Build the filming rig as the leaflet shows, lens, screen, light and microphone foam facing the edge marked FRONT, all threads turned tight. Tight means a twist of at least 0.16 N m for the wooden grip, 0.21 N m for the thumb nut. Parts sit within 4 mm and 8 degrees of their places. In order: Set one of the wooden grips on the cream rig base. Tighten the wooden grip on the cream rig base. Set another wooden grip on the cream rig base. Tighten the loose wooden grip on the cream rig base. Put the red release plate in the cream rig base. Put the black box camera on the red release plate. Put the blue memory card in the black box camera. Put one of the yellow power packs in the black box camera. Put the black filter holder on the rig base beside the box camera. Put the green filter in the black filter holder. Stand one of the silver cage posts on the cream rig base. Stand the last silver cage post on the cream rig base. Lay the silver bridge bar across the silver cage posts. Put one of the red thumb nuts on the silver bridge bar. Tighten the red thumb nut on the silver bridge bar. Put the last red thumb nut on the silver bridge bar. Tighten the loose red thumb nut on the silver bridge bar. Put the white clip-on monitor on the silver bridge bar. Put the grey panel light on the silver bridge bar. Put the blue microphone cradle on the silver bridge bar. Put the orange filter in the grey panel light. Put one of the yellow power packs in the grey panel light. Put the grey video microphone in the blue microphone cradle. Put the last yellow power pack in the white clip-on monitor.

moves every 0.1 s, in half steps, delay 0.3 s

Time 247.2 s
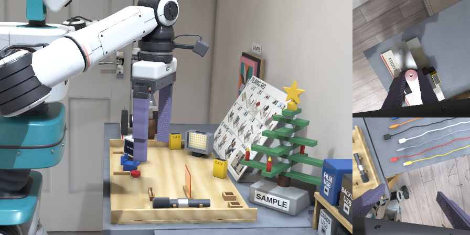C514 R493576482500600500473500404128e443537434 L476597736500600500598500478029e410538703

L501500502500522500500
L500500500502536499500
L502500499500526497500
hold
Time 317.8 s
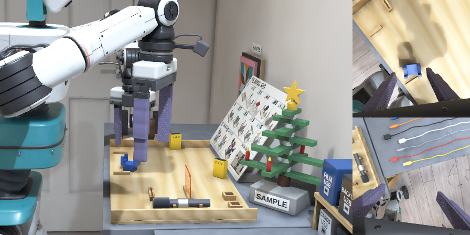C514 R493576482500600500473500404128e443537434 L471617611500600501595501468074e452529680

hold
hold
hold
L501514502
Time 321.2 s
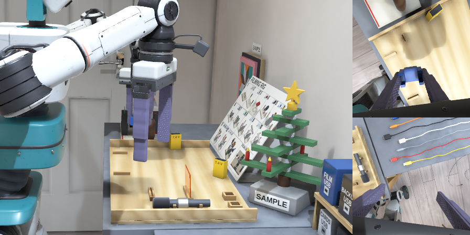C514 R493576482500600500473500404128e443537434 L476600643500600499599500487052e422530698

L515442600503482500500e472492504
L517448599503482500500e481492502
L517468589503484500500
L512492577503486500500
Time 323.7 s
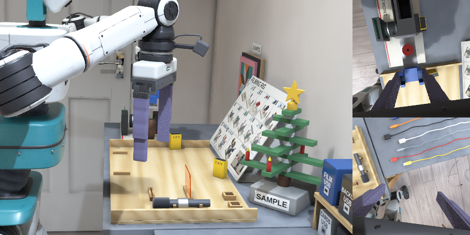C514 R493576482500600500473500404128e443537434 L483591685500600500599500513052e410535702

L500508500
hold
hold
L500502500500500500515
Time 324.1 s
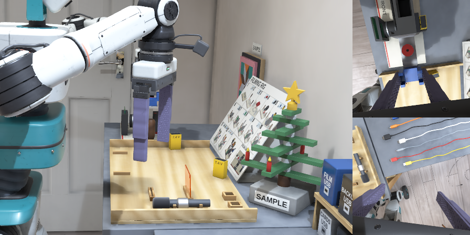C514 R493576482500600500473500404128e443537434 L483593685500600500599500513052e410535702

hold
hold
hold
hold
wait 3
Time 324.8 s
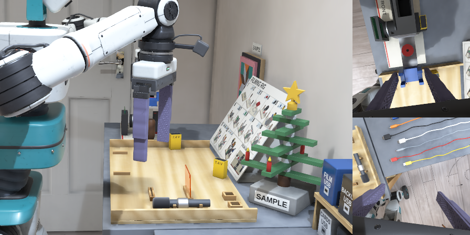C514 R493576482500600500473500404128e443537434 L483593685500600500599500513067e410535702

L500474500
L502448499
L504434489
L506434475500500500460e518468491
L515458448500500500460e527462486
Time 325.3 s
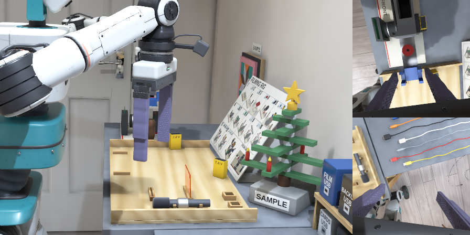C514 R493576482500600500473500404128e443537434 L483587685500600500599500513067e411534702

L524486417500500500460e545470482
L528510396e555476479
L532524386498500501477e561476474
L532530383e568476467
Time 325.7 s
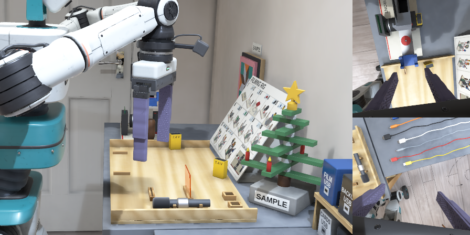C514 R493576482500600500473500404128e443537434 L486578674500600500599500513048e417527699

L532532383e571480461
L532530383499500498500e574482455
L532530383e576484448
L532532383e577488439
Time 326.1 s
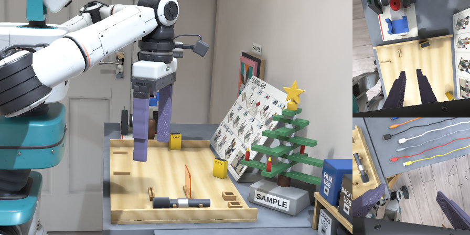C514 R493576482500600500473500404128e443537434 L492583651499600501599501513027e428523694

L535532383e576492432
L535532383e573496425
L535532383
L533532384499498498500
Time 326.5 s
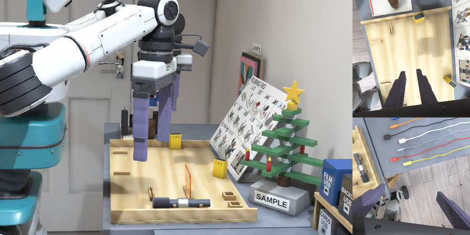C514 R493576482500600500473500404128e443537434 L499590626499600501599501513027e446519682

L534532382
L534532382
L535532383
L534532389
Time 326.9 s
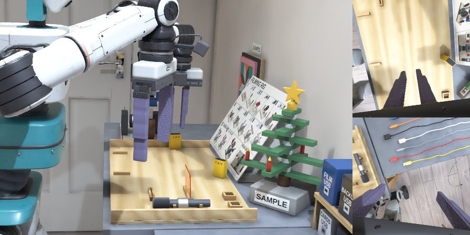C514 R493576482500600500473500404128e443537434 L506597600499600501599501514025e462519663

L532534398
L525536425
L516534452
L509524480
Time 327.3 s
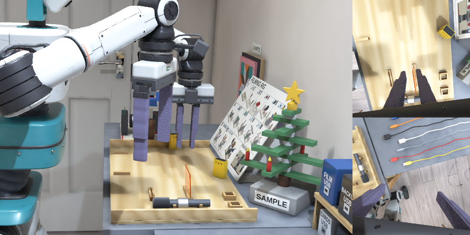C514 R493576482500600500473500404128e443537434 L513605573499600501599501514025e474526635

L503514495
L503506500
L501504502
hold
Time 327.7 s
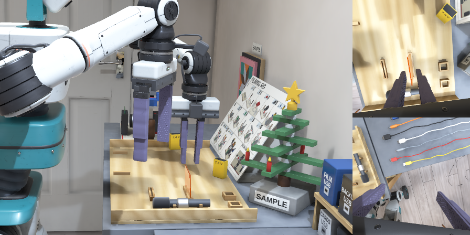C514 R493576482500600500473500404128e443537434 L515610566499600500599501514025e475530628

hold
hold
L500516500e500500497
L500532500
L500534497
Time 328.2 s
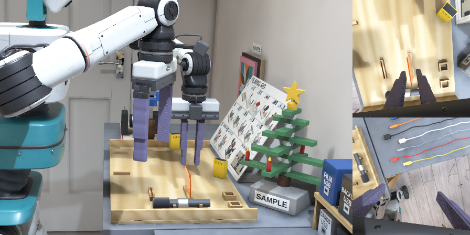C514 R493576482500600500473500404128e443537434 L515611566500600500599500514025e475531628

L500526500
L500514500
L500504500
hold
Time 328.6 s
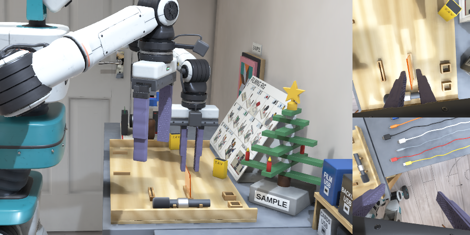C514 R493576482500600500473500404128e443537434 L515617566500600500599500514025e476533628

L500500500500500500475
hold
hold
hold
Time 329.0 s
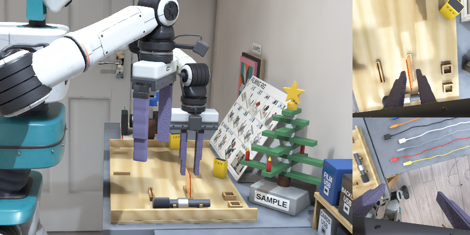C514 R493576482500600500473500404128e443537434 L515618566500600500599500514025e476533628

hold
hold
L500476500
L499452506
L493436526
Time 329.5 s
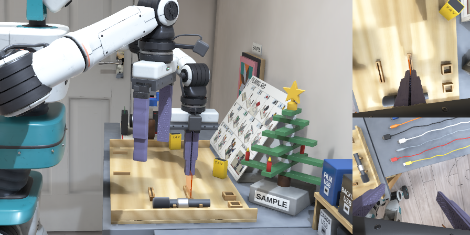C514 R493576482500600500473500404128e443537434 L515618566500600500599500514002e476533628

L487432554
L479436580
L472444596
L471448602
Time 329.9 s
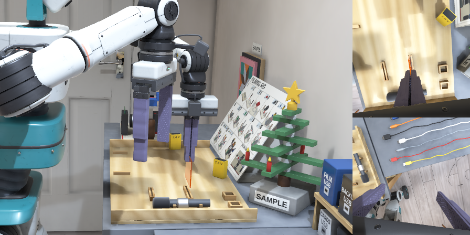C514 R493576482500600500473500404128e443537434 L514605572501600500599499514002e473526635

L472450606
L470452608e447474591
L470454608e442478584
L470454608501500502500e438486580
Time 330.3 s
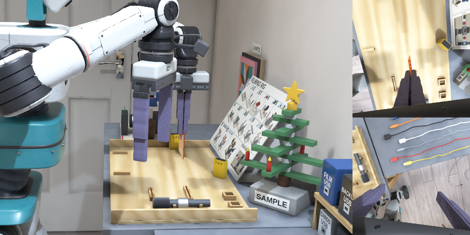C514 R493576482500600500473500404128e443537434 L508593594501600500599499514002e465519656

L470454608e436492574
L472452606e435496566
L473452608e433500561
L472454609501502502500e434504555
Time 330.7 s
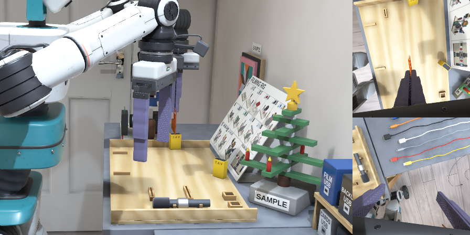C514 R493576482500600500473500404128e443537434 L501583618501600499599499514002e451515675

L470454608
L470452608
L473452608
L473454611
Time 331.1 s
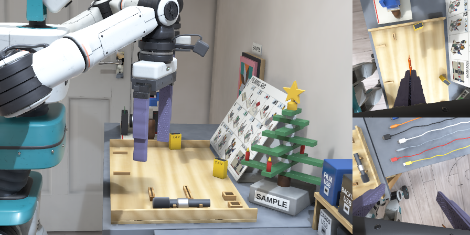C514 R493576482500600500473500404128e443537434 L495572641501600499599499513002e436517688

L473458611e450508524
L471464612e452508520
L470468613e460510517
L470472613e460502511
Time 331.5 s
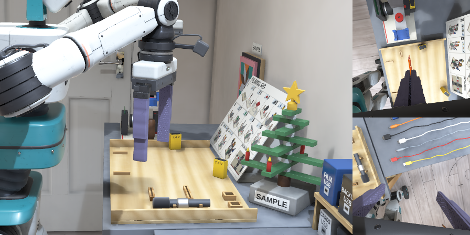C514 R493576482500600500473500404128e443537434 L489562665501600499599499513002e424520695

L471472615e461490505
L469474616e470490504
L469480616e473488501
L471492612e482490499
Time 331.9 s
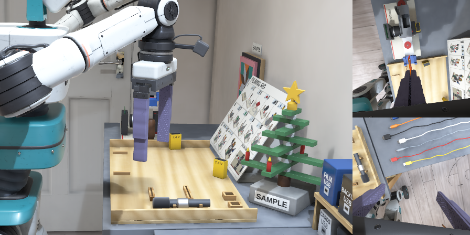C514 R493576482500600500473500404128e443537434 L482556689501600499599500513002e414520698

L474502599e488500501
L482518570e494510505
L489530541e493518508
L496526518
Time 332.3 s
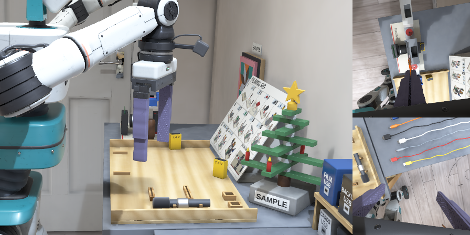C514 R493576482500600500473500404128e443537434 L476554712501600499599500513002e410519698

L499514506
L501506502
hold
hold
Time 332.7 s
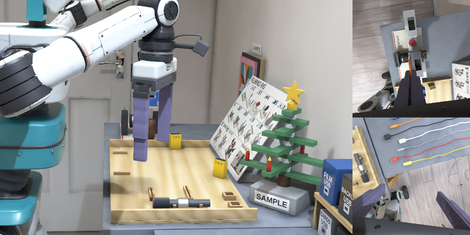C514 R493576482500600500473500404128e443537434 L474559718500600500599500513002e408522699

L500500500
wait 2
L500502500500502500500
L500506500
L500508500
L500506500
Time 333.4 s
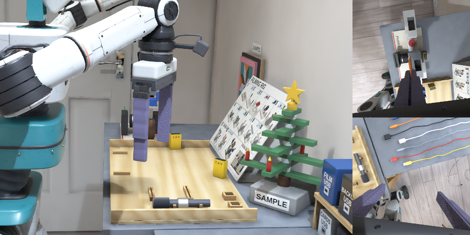C514 R493576482500600500473500404128e443537434 L474559718500600500599500513002e408522699

L500506500
L500510500
L500512500
L500510500
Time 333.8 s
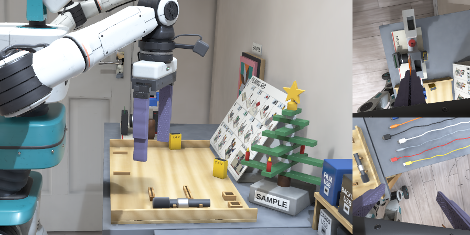C514 R493576482500600500473500404128e443537434 L475560718500600500599500512002e408523700

L500510500
L500510500
L500510500
L500510500
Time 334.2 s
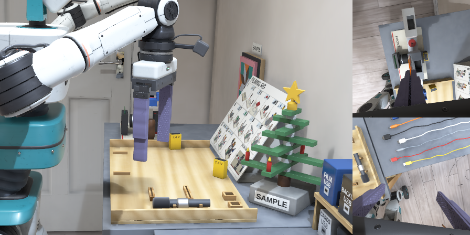C514 R493576482500600500473500404128e443537434 L474563718500600500599500512002e407525700

L500510500
L500510500
L500510500
L500512500
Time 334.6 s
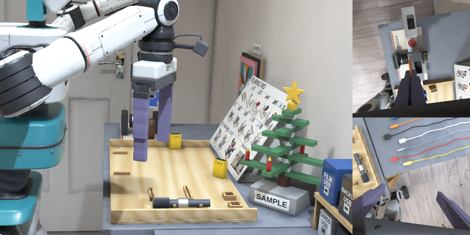C514 R493576482500600500473500404128e443537434 L475565718500600500599500512002e407526701

L500512500
L500510500
L500510500
L500510500
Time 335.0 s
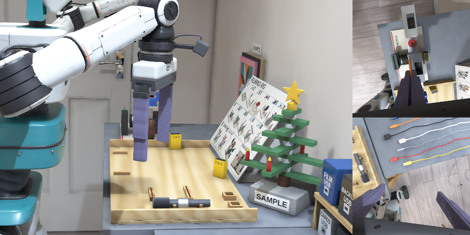C514 R493576482500600500473500404128e443537434 L474568718500600500599500512002e406527701

L500510500
L500510500
L500510500
L500510500
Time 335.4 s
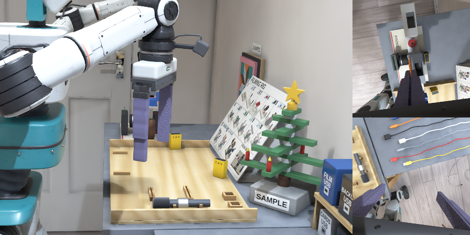C514 R493576482500600500473500404128e443537434 L475570718500600500599500512002e406528701

L500510500
L500510500
L500510500
L500510500
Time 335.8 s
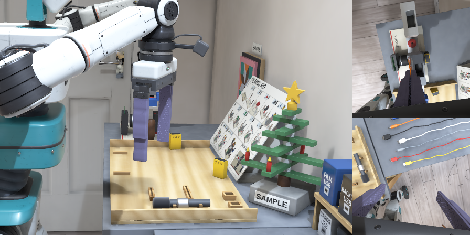C514 R493576482500600500473500404128e443537434 L475572718500600500599500512002e405529702

L500510500
L500512500
L500512500
L500510500
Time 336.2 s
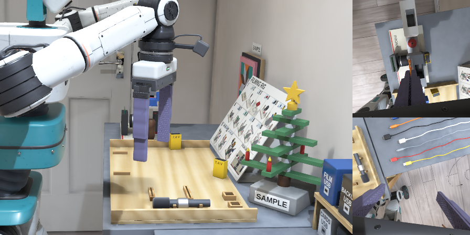C514 R493576482500600500473500404128e443537434 L475575718500600500599500512002e405530702

L500506500
hold
hold
L500500500
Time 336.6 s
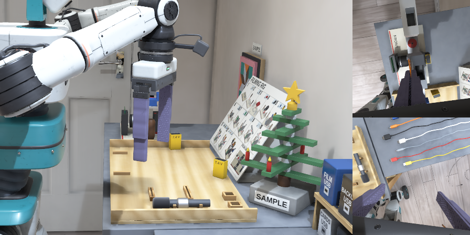C514 R493576482500600500473500404128e443537434 L474576718500600500599500512002e404531702

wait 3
L500502500500500500515
hold
L500504500
hold
hold
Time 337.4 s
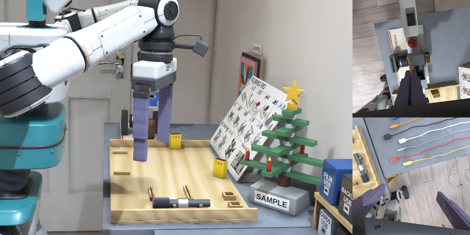C514 R493576482500600500473500404128e443537434 L474576718500600500599500512003e404531702

hold
hold
L500476500
L500454497501500502540
L510446484501498502540
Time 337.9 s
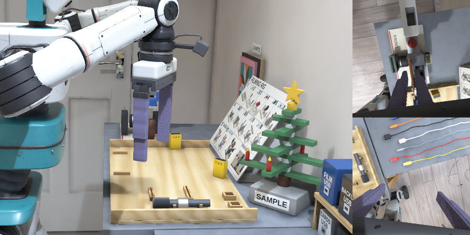C514 R493576482500600500473500404128e443537434 L474577718500600500599500512017e404531702

L522450467500496500540
L541468439500494500529
L557492417500490500500
L562516408500488500500e543474484
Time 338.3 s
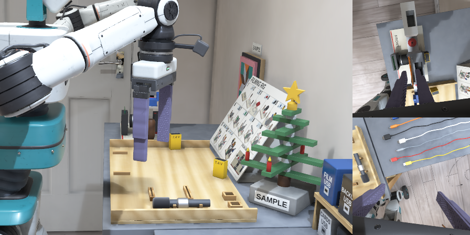C514 R493576482500600500473500404128e443537434 L476568716500600500599500513042e408526701

L562532408499488498500e540478483
L562542408499488498500
L559550410497488500500
L554568419497490500500
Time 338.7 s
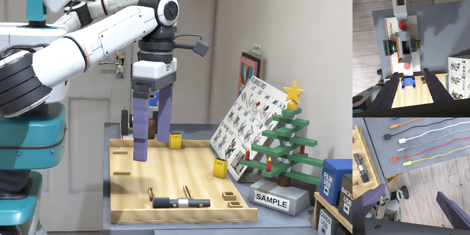C514 R493576482500600500473500404128e443537434 L486566700499600501598500520060e415522698

L546586436499492498500
L529602456499494498500e529520495
L519612472e518526501
L512612483499498498500e515532503
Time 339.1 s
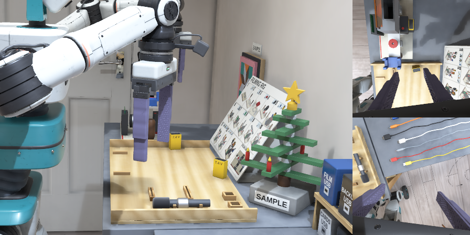C514 R493576482500600500473500404128e443537434 L500580679499600500596501529060e429521693

L510604487499498498500e517532502
L508582491
L503558495
L500534497
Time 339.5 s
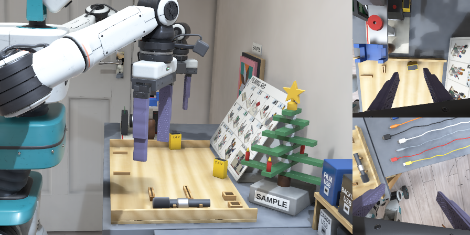C514 R493576482500600500473500404128e443537434 L504604673499600500595501531060e434527693

L500516500
L500506500
L500504500
hold
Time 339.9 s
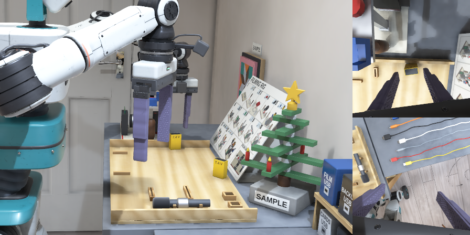C514 R493576482500600500473500404128e443537434 L505615672499600500595501532060e435530693

hold
hold
L500514500
L500530500502500499500e499524506
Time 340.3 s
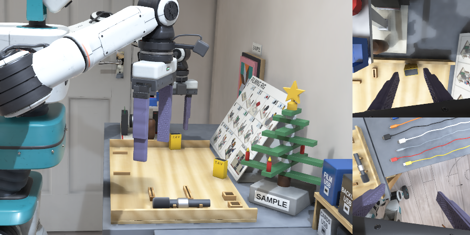C514 R493576482500600500473500404128e443537434 L505616672500600500595500532060e435530693

L501532502
L500526503
L500514500
hold
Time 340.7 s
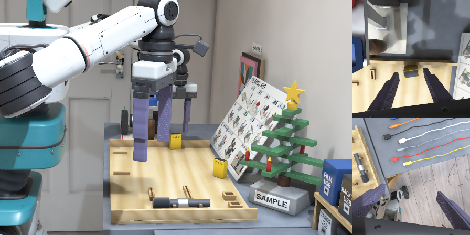C514 R493576482500600500473500404128e443537434 L505621672500600500595500532060e436534693

hold
L500500500500500500463
hold
hold
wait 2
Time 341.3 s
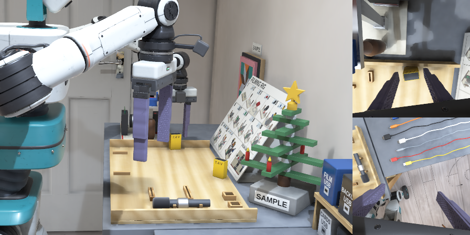C514 R493576482500600500473500404128e443537434 L505623672500600501595500532060e436534693

hold
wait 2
L500476500
L500448500
L498418504500496500500
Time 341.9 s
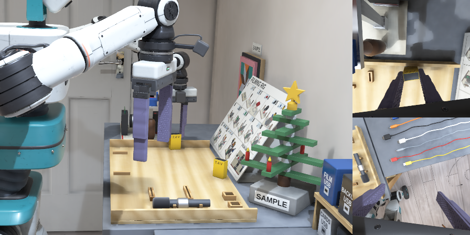C514 R493576482500600500473500404128e443537434 L505623672500600501595500532037e436534693

L496396508500492500500
L493384513500488500500
L489382519500484500500e480460498
L487382523498482501500e485458494
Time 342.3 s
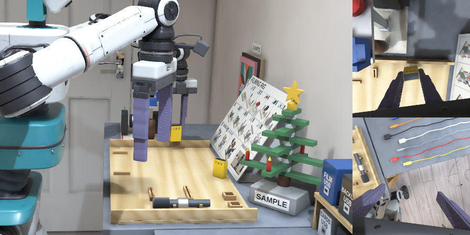C514 R493576482500600500473500404128e443537434 L505609673501600501594499534037e433529694

L487384526500478503500e490460490
L482390535501470502500e487466493
L474398548501460502500e481470495
L467422559500450500500
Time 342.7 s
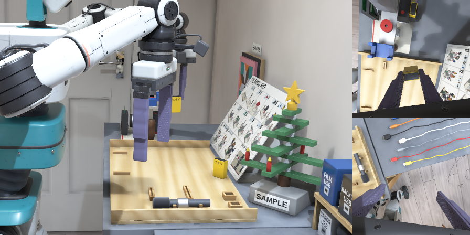C514 R493576482500600500473500404128e443537434 L502583677501600500589500545037e429521693

L464446567500444500500
L461462574501440502500
L460468572501438502500
L462470571501440502500
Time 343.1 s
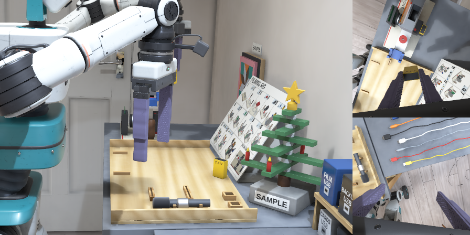C514 R493576482500600500473500404128e443537434 L497564686501600500573500568037e425517693

L462472571500440500500
L464478567501444502500
L467488559503450500500
L474508548503458500500e482504506
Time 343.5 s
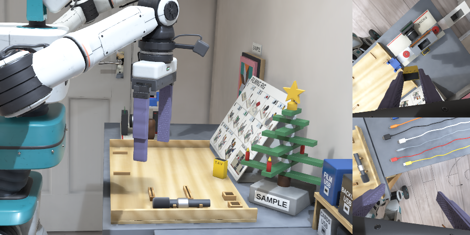C514 R493576482500600500473500404128e443537434 L489557702500600499535501594037e419517695

L480526539500468500500e482510509
L487538523500482500500
L494544512500492500500
L498532504501496502500
